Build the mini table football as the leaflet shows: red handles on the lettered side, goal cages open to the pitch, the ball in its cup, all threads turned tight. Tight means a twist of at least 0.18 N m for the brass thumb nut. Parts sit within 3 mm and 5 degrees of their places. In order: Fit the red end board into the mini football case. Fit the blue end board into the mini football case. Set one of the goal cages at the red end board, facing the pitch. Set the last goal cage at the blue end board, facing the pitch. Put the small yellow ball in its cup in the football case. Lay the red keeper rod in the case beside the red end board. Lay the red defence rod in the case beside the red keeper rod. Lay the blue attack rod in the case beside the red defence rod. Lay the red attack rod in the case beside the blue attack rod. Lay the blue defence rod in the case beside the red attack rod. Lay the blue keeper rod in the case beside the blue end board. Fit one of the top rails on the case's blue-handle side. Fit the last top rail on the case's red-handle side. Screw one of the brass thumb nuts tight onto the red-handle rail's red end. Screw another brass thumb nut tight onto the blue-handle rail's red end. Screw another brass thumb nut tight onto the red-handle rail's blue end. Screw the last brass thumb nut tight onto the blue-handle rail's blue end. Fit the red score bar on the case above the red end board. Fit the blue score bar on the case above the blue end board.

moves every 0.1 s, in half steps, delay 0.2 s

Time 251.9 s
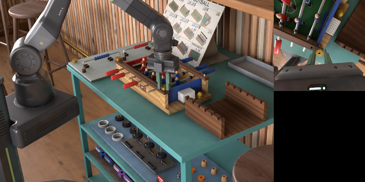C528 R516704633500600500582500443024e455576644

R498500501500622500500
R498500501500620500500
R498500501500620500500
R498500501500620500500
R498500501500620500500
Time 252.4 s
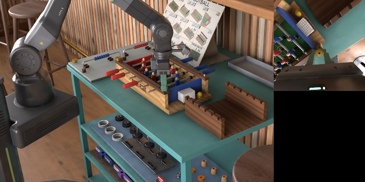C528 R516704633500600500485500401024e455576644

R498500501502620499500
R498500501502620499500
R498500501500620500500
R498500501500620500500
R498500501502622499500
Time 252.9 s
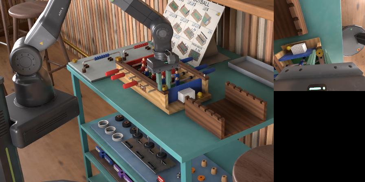C528 R516704633500600500405500470024e455576644

R498500501502622499500
R498500501500620500500
R498500501500620500500
R498500501500612500510
R498500501502570499509
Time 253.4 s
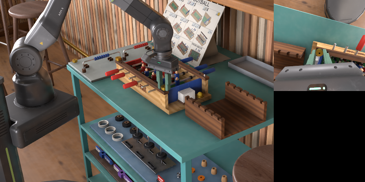C528 R516704633500600500440500580024e455576644

R498500501502526499500
hold
R497498500500492500500
R497498500500450500500
R497498500500406500500
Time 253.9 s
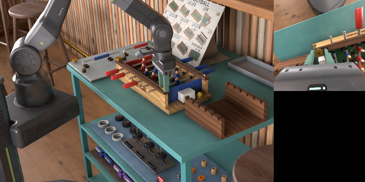C528 R516704633500600501467500595033e455576644

R500498500499384498500
R500498500499380498500
R498498501500380500500
R497498500500380500500
R497498500500380500500
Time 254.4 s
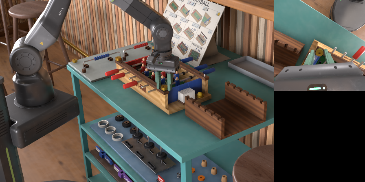C528 R516704633500600500405500533033e455576644

R497498500500380500500
R498500501500380500500
R498500501499380498500
R498498501499378498500
R497498500500378500500
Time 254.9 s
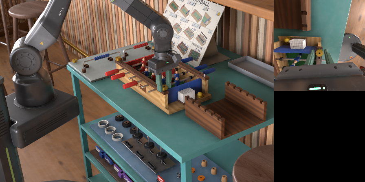C528 R516704633500600500429500430033e455577644

R497498500500380500500
R497498500500380500500
R497498500500380500500
R498498501500380500500
R498500501500380500500
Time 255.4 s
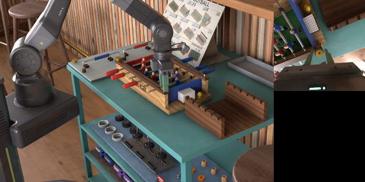C528 R516704633500600500533500406033e455576644

R498498501499380498500
R499498498499380498500
R497498500500380500500
R497500500500380500500
R498498501502380499500
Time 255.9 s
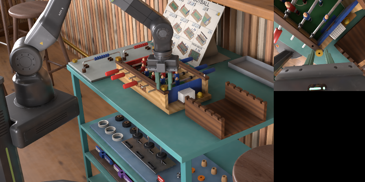C528 R516704633500600500599500488033e455576644

R498498501500380500500
R497498500499380498500
R497498500499380498500
R497498500500388500467
R498500501500428500500
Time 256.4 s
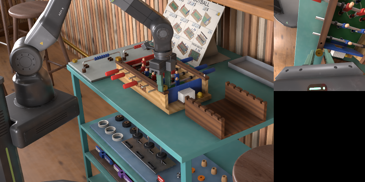C528 R516704633500600500554500584033e455576644

hold
R497498500
hold
hold
hold
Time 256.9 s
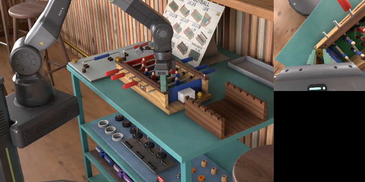C528 R516704633500600500515500599023e455576644

hold
R498498501502548499500
R498498501502598499500
R498498501500618500500
R498498501501620502500
R498498501502622499500
R498498501500622500500
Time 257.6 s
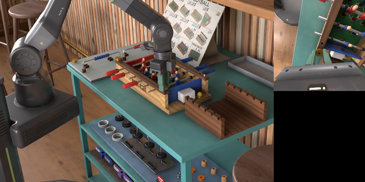C528 R516705633500600500566500575023e455576644

R498498501500620500500
R498498501500620500500
R498498501500620500500
R498498501502620499500
R498498501502620499500
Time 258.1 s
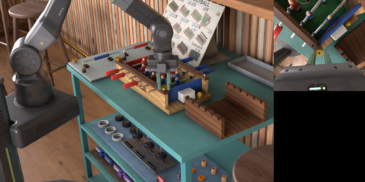C528 R516705633500600500596500473023e455577644

R498498501500620500500
R498498501500620500500
R498498501502620499500
R498498501502622499500
R498498501502622499500
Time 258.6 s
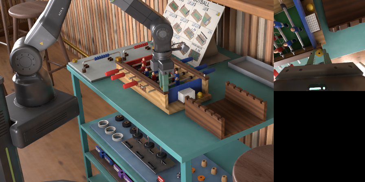C528 R516705633500600500519500402023e455577644

R498498501502620499500
R498498501502620499500
R498498501502620499500
R498498501502620499500
R498498501502620499500
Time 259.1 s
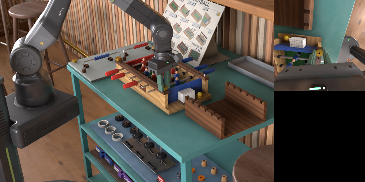C528 R516705633500600500413500450023e455577644

R498498501502620499500
R498498501502620499500
R498498501502622499500
R498498501502622499500
R498498501500612500510
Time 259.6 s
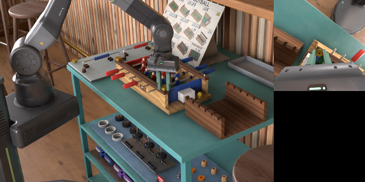C528 R516705633500600500411500546023e455577644

R498498501500570500500
R498498501502526499500
hold
R497498500500492500500
R497498500500452500500
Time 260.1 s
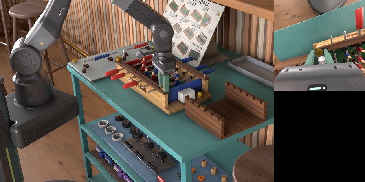C528 R516705633500600501468499595033e455577644

R497498500500410500500
R497498500499392498500
R498498501499388498500
R498498501500386500500
R499500498500386500500
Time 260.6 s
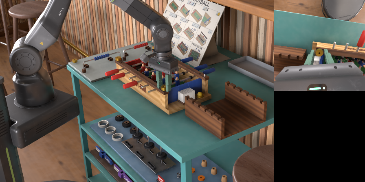C528 R516705633500600500424500565033e455576644

R499500498500388500500
R497498500500388500500
R498498501500386500500
R498498501500386500500
R498498501500388500500
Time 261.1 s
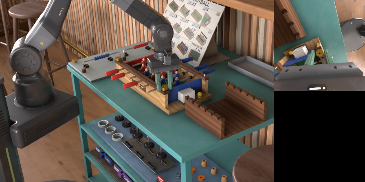C528 R516705633500600500406500466033e455577644

R497498500500388500500
R497498500500386497500
R497498500500386497500
R497498500500388500500
R498500501498388501500
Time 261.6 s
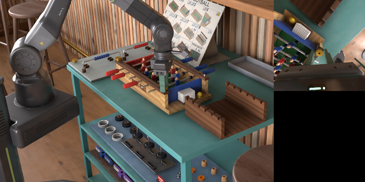C528 R516705633501600501494501400033e455576643

R498500501500386500500
R498498501499394498467
R497498500499434498500
R497498500500476500500
hold
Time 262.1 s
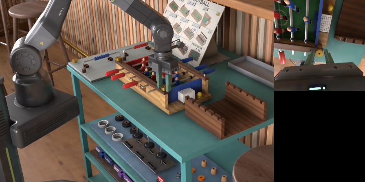C528 R516705633500600500576500435033e455577644

hold
hold
R498498501500508500500
R498498501500544500500
R497498500500582500500
